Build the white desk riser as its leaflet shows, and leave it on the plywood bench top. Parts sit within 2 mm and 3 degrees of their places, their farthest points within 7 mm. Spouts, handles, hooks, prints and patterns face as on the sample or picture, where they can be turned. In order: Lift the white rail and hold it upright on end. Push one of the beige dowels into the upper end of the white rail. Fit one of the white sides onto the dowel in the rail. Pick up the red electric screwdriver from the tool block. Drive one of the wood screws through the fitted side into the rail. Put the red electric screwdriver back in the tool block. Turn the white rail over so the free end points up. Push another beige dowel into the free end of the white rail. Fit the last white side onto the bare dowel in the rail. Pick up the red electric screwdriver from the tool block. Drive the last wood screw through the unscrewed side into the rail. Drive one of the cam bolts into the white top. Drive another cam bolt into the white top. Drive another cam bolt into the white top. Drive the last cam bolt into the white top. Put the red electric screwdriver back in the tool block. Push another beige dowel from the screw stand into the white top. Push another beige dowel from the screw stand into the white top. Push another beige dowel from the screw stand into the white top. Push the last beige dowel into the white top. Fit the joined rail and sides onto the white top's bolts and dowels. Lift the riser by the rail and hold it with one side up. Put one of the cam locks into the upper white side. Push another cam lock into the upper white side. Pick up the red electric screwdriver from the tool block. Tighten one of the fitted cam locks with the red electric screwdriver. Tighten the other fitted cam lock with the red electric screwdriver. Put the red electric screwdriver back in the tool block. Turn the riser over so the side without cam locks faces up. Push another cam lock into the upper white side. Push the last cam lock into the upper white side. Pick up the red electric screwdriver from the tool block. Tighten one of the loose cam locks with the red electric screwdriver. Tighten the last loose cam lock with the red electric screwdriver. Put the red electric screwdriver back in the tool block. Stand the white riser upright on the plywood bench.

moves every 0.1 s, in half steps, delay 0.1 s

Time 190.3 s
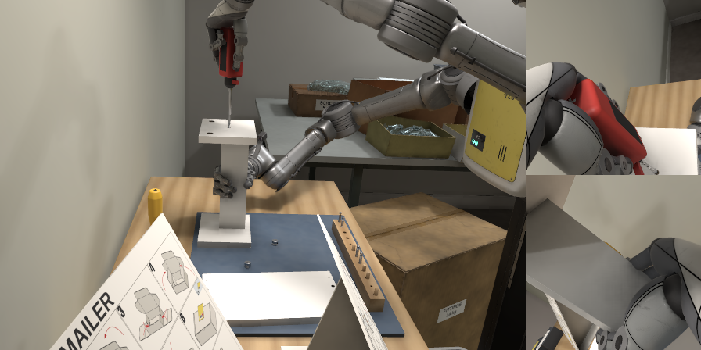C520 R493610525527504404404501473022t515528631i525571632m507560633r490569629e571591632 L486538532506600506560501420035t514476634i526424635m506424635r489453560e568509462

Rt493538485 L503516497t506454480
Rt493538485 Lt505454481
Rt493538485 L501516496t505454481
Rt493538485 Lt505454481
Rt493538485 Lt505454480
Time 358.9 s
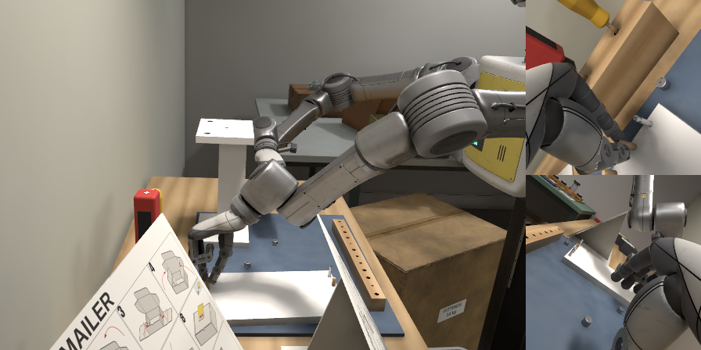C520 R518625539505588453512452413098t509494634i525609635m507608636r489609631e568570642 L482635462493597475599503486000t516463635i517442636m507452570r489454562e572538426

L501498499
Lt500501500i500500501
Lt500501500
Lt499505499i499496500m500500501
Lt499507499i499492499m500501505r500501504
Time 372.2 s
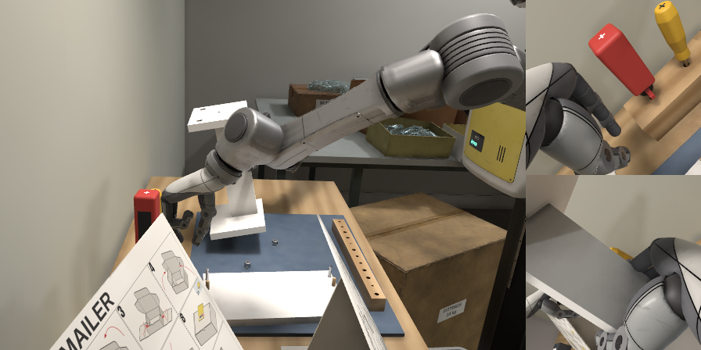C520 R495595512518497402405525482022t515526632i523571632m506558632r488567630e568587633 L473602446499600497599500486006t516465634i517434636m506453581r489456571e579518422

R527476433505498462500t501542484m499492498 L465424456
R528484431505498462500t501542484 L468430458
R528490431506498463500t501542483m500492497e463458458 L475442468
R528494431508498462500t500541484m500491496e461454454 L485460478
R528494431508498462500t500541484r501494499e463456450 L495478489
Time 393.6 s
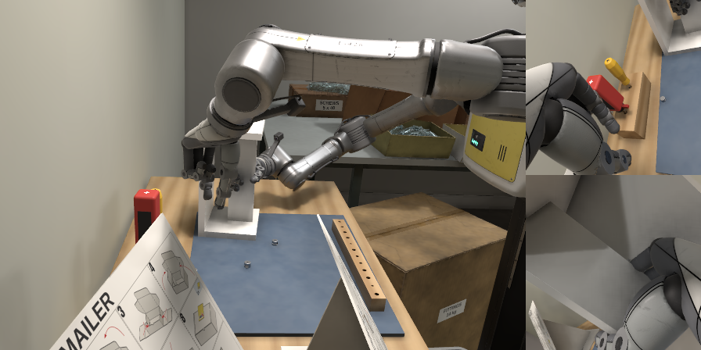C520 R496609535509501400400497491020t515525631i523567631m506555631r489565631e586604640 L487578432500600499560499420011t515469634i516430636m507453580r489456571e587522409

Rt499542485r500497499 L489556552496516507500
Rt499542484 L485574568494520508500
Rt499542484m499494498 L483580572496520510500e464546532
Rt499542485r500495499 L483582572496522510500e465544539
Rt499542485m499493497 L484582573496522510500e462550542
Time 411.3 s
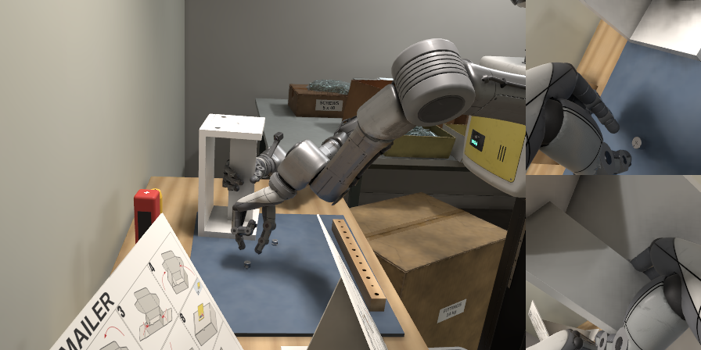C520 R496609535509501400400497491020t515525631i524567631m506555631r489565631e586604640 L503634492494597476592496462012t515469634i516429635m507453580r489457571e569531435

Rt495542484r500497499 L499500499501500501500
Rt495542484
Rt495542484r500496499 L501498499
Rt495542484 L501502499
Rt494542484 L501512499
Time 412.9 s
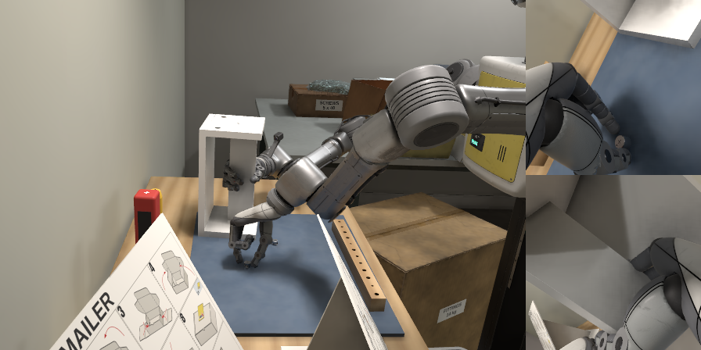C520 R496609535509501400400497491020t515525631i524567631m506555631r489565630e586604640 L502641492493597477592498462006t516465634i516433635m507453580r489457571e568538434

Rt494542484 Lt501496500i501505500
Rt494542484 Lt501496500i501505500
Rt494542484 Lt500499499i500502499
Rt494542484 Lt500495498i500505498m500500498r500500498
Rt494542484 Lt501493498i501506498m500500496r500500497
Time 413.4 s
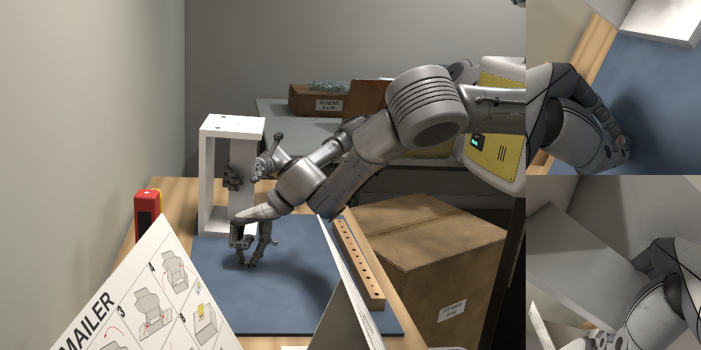C520 R496609535509501400400497491020t515525631i524567631m506555631r489565630e586604640 L502641492493597477592498462003t516463634i517436635m507453580r489457571e568538434

Rt494542484 Lt501492498r500500497
Rt494542484 Lt501493498m500500497r500500497
Rt494542484 Lt500493498i500506498m500500497r500500497
Rt494542484 Lt500493498m500500497r500500497
Rt494542484 Lt501494498m500500497r500499497
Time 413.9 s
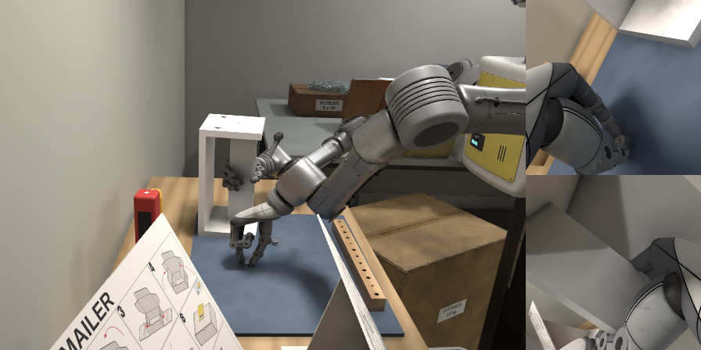C520 R496609535509501400400497491020t515525631i524567631m506555631r489565630e586604640 L502641492493597477592498462001t516462634i517436635m507453575r489457566e568538434

Rt494542484 Lt500493498i501506498m500500497r500499497
Rt494542484
Rt494542484 Lt500493498m500499497r500499498
Rt494542484
Rt494542484
Rt494542484
Rt494542484
Rt494542484 L501496499
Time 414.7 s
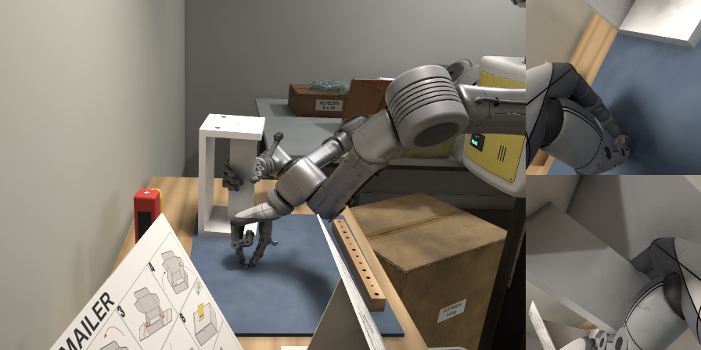C520 R496609535509501400400497491020t515525631i524567631m506555631r489565630e586604640 L502641492493597477592498462002t516462634i517437635m507451569r489455562e568538434

Rt494542484 L501488499
Rt494542484 L500474500
Rt494542484 L500458500t500496499r500499500e501464507
Rt494542484 L501438501t499499500e506446506
Rt494542484 L503418500t499499500e511432503
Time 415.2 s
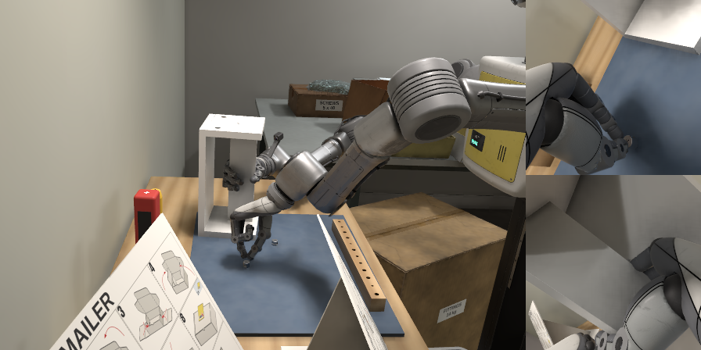C520 R496609535509501400400497491020t515525631i524567631m506555631r489565630e586604640 L502635492493597477592498462000t518457633i518442634m507452569r489454562e569530434

Rt494542484 L503424500t499503502i499497502m499501511r500503510e513438502
Rt494542484 L501456499t500500502i500499502e506466506
Rt494542484 L501488499500500500500e500492506
Rt494542484 Lt501496500i501504500
Rt494542484 Li500505500
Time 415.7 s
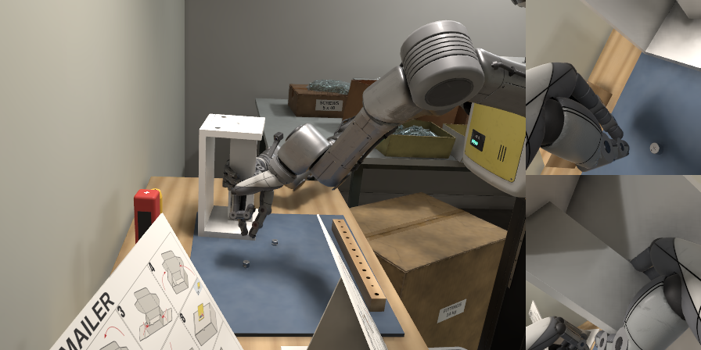C520 R496609535509500400400497491020t515525631i524567631m506555631r489565630e586604640 L502623492492597477592498462000t517457635i518440636m506453580r489457571e571522434

R501494499503500503500t494542484 Li500502499
Rt494542484 Lt501492498i501507498m500500498r500499498
Rt494542484i499486497 Lt501490498i501508497m500500496r500500497
Rt494542484 Lt501497500i500501500r500500497
Rt494542484 Lt501498499i500499500m500500499r500500498
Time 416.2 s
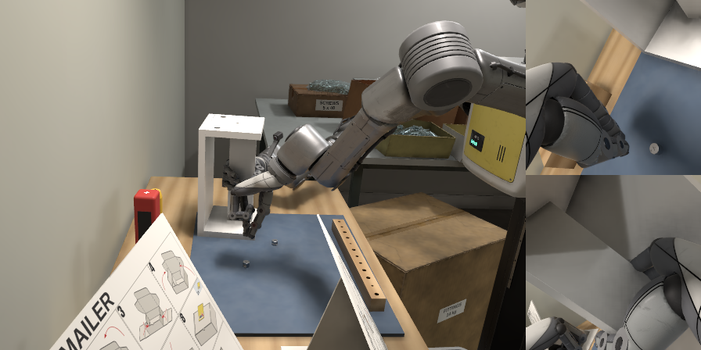C520 R496609535509501400400498491020t515525631i523567631m506555631r489565630e586604640 L502624492493597477592498462000t517457635i518445635m506453577r489457569e571522434

Rt494542484i499484495 Lm500500502r500500501
Rt494542484 Lt501496498i501502499
Rt494542484 Lt501497499i500499500m500500502r500500502
Rt494542484i499486496
Rt494542484 Lm500500501r500500501
Rt494542484
Rt494542484
Rt494542484
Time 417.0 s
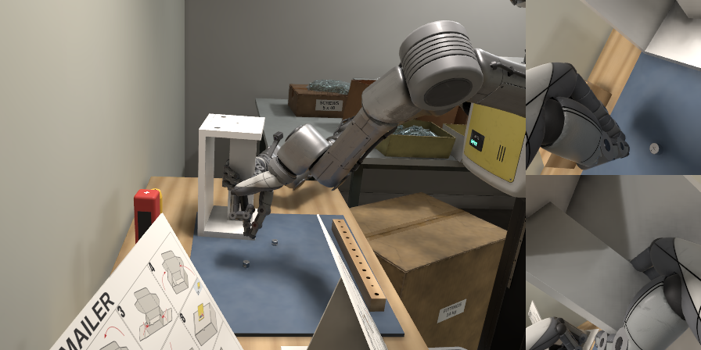C520 R496609535509501400400497491020t515525631i523567631m506555631r489565630e586604640 L502624492493597477592498462000t517459635i518446635m506453580r489457571e571522434

Rt494542484
Rt494542484 Lm500500501
Rt494542484 Lt501497499
Rt494542484
Rt494542484
Rt494542484
Rt494542484
Rt494542484
Rt494542484 Lm500500499
Rt494542484
Rt494542484
Rt494542484
Rt494542484
Rt494542484
Rt494542484
Rt494542484m499492497
Rt494542484
Rt494542484m500492496
Rt494542484m500491495
Rt494542484m500492496
Rt494542484m499494498
Rt494542484
Rt494542484
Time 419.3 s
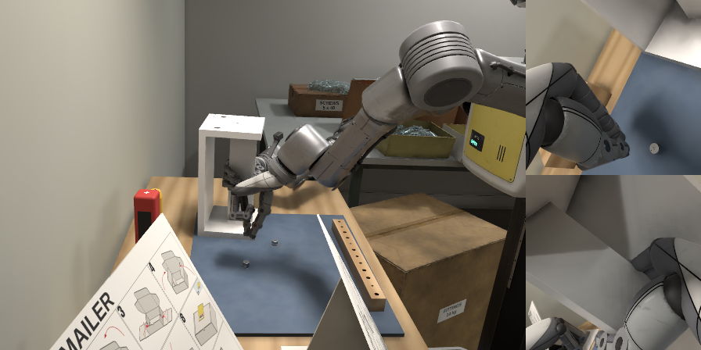C520 R496609535509501400400497491020t515525631i523567631m506555630r489565630e586604640 L502624492493597477592498462000t517459635i518446635m506453580r489457571e571522434

Rt494542484m500492497
Rt493542484
Rt493542484
Rt494542484m499493497
Rt494542484
Rt493542484
Rt493542484m500492496
Rt493542484
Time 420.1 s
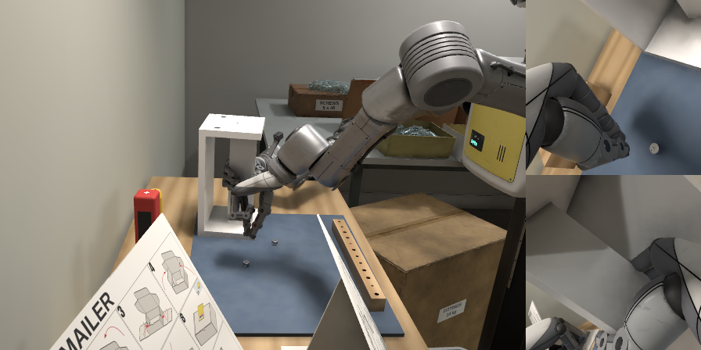C520 R496609535509501400400497491020t515525631i523567631m506555630r489565630e586604640 L502624492493597477592498462000t517459635i518446635m506453580r489457571e571522434

Rt494542484
Rt494542484m499494498
Rt494542484 Li500498501
Rt494542484
R504496499t494542484m499493497 Li500499500
Rt494542484 Lt501494498i501503499m500500498r500499498
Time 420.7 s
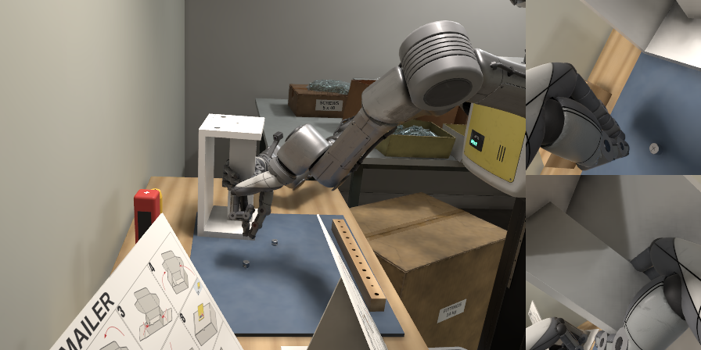C520 R496609535509501400400497491020t515525631i523567631m506555631r489565630e586604640 L502624492493597477592498462000t517458635i518444636m506453580r489457571e571522434

Rt494542484m500492497 Lt501495498m500500497
Rt494542484 L503500497500496500500t500500499i499496501m500500499r500500499
Rt494542484 L501504499500490500500t498509499i498486501m500500502r500501501
Rt494542484m499493497r500497500 L503512500500482500500t498514499i498481501r500501502
Rt494542484 L503518500500474500500t498512500i498486499m500500502
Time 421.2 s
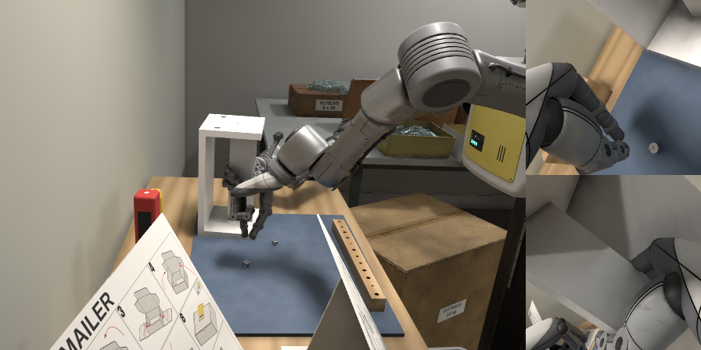C520 R496609535509501400400498491020t515525631i523567631m507555631r489565630e586604640 L502624492494597477594498466001t516462634i518438637m506453579r489457570e571522435

Rt494542484 L501522499500470500500t499506500
Rt493542484r500498499 L500524497500468500500
Rt493542484 L501524499499466501500e482524536
Rt493542484r501497499 L501522499499466501500t500499500e482524539
Rt493542484r501495499 L500520500500468500500e485520536
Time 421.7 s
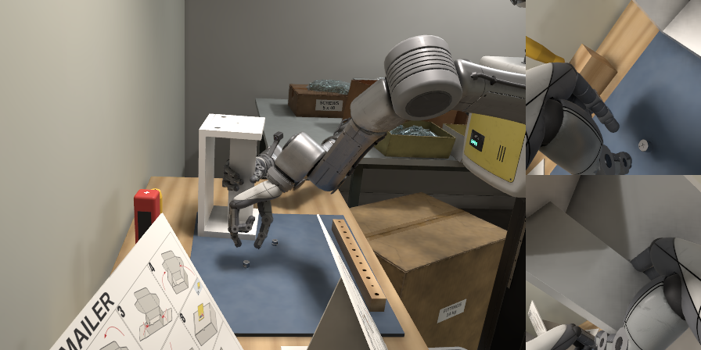C520 R496609535509501400400497491020t515525631i523567631m507555631r489565631e586604640 L502631492501597476600498497015t515471634i516428635m506453580r489457571e567528442

Rt493542484i499486497m499492497 L501520499500472500500e488520531
Rt493542484r500496499 L501514499500480500500e491518522
Rt493542484r500497499 L501506499499488501500e494514514
Rt493542484i499484495m500492496 L501500499
Rt493542484
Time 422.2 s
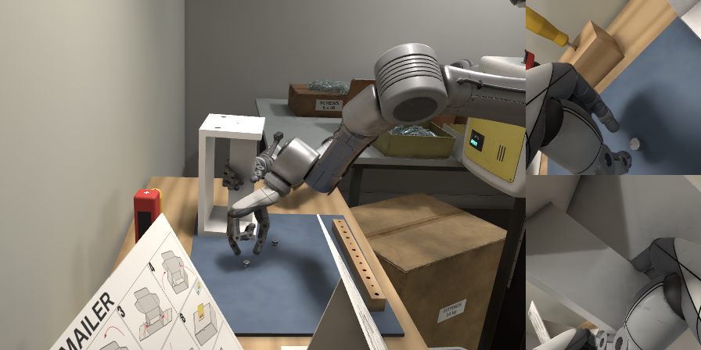C520 R496609535509501400400497491020t515525631i523568632m506555631r490565631e586604640 L501635492505597477599498513014t515470634i516428635m506453580r489457571e565531447

Rt493542484 L503498497500500500500
Rt493542484i499486497m499494498
Rt493542484 Lt500499500
Rt493542484i499486496 L503498500
Rt493542484i499484495m499492497
Rt493542484
Rt493542484i499486496m499492496
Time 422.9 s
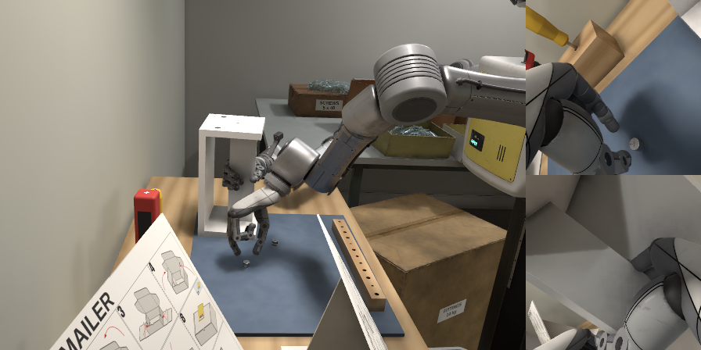C520 R496609535509501400400497491020t515525631i523567631m506555631r490565630e586604640 L501635492505597476599498513013t515469634i516428635m506453580r489457571e565531447

Rt493542484
Rt493542484m500491496
Rt493542484 L503500497
Rt493542484 L503508497
Rt493542484m500493497 L503516500
Rt493542484 L503524500
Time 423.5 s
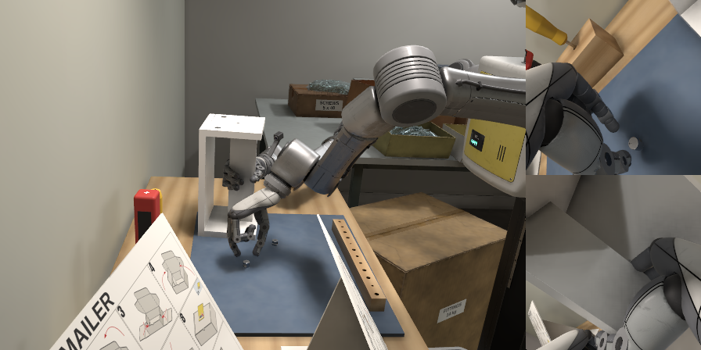C520 R496609535509501400400497491020t515525631i523567631m506555630r490565630e586604640 L501637492505597476599498513013t515469634i516428635m506453580r489457571e565533447

Rt493542484 L503526500499500499500
Rt493542484 L503520497
Rt493542484 L504512499
Rt493542484
Rt493542484
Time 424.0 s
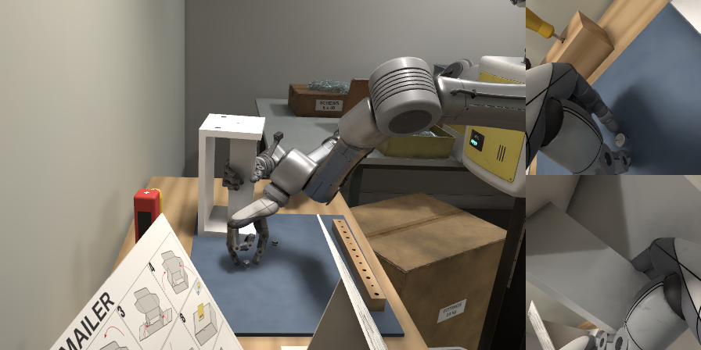C520 R496609535509501400400498491020t515525631i523567631m507555630r490565630e586604640 L502642492506597476599497513013t515469634i516428635m506453580r489457571e564537448

Rt493542484 L501498499t500502500i500498500
Rt493542484 Lt500498500i500502500
Rt494542484 Lt500497500
Rt494542484
Rt494542484 Lt500497500i500503500
Rt494542484
Rt494542484 Lt500497500i500503500
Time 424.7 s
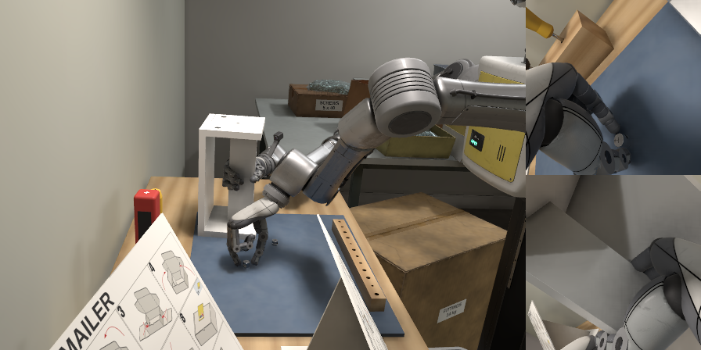C520 R496609535509501400400498491020t515525631i523567631m507555630r490565630e586604640 L501642492506597476599497513008t516466634i517430636m506453580r489457571e564537448

Rt494542484 Li500503500
Rt494542484 Lt500497500i500503500
Rt494542484 Li500503500
Rt494542484 Lt500497500i500503500
Rt494542484 Li500504500
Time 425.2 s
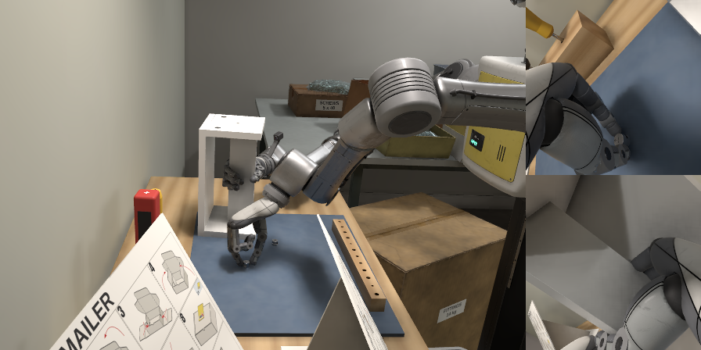C520 R496609535509501400400498491020t515525631i523567631m507555630r490565630e586604640 L501642492506597476599497513003t516463634i517434636m506453580r489457571e564537448

Rt494542484 Li500503499
Rt494542484 Lt501495498i501507497m500500497r500499497
Rt494542484 Lt501494498r500500497
Rt494542484 Lt501492498i501507498m500500497r500500497
Rt494542484 Lm500500497r500500497
